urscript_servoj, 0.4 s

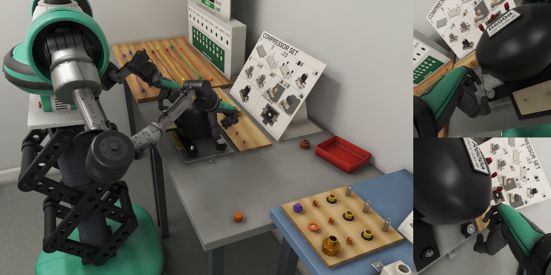R joints 9 57 -17 125 43 -63 1, 446 -239 878, 12 -17 -98, 81 58 0, 19, tips 17 23 107, 17 71 108, 6 44 74, -10 40 65, -22 39 59. L joints 25 13 -63 126 -13 -111 67, 340 -19 877, 0 0 -100, -99 -17 0, 19, tips 17 -23 107, 17 -71 108, 7 -44 74, -10 -41 66, -21 -39 59. Torso joints 277. Base. Camera 53 -1113 1485, 30 78 -55, 93 -36 -1
servoj([0.1545, 0.9932, -0.2938, 2.1874, 0.7514, -1.1008, 0.0161]) # right
rq_move(204) # right
set_thumb([0.017, 0.023, 0.107]) # right
set_index([0.017, 0.071, 0.108]) # right
set_middle([0.006, 0.044, 0.074]) # right
set_ring([-0.010, 0.040, 0.065]) # right
set_little([-0.022, 0.039, 0.059]) # right
servoj([0.4363, 0.2283, -1.0937, 2.1914, -0.2219, -1.9407, 1.1707]) # left
rq_move(204) # left
set_thumb([0.017, -0.023, 0.107]) # left
set_index([0.017, -0.071, 0.108]) # left
set_middle([0.007, -0.044, 0.074]) # left
set_ring([-0.010, -0.041, 0.066]) # left
set_little([-0.021, -0.039, 0.059]) # left
set_torso([0.277])
set_base([0.000, 0.000, 0.0000])

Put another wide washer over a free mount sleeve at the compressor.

servoj([0.1669, 1.0083, -0.3131, 2.1823, 0.7596, -1.0920, 0.0270]) # right
set_thumb([0.016, 0.022, 0.107]) # right
set_index([0.016, 0.071, 0.108]) # right
set_little([-0.021, 0.039, 0.059]) # right
servoj([0.4215, 0.2210, -1.0833, 2.1886, -0.2319, -1.9371, 1.1566]) # left
rq_move(203) # left
set_index([0.016, -0.071, 0.108]) # left
set_ring([-0.010, -0.041, 0.065]) # left
set_little([-0.021, -0.039, 0.060]) # left
set_torso([0.283])
set_base([0.000, 0.000, -0.0001])
